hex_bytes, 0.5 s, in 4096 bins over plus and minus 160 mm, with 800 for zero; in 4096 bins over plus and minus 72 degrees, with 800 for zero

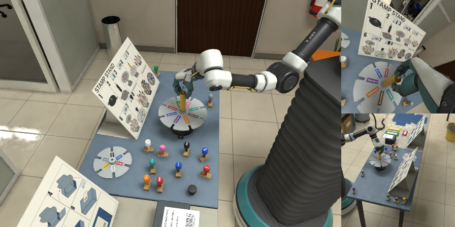R 43 686 795, 0 100 0, -73 0 68, 24, tips 16 28 124, 23 67 125, 6 67 124, -10 43 56, -22 42 51. Base. Camera 888, -1 71 71, 100 1 0

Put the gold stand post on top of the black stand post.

7F78047FC80C801212B867F67E680080E80580180080880D8037FA82B7FB7FA813800800800
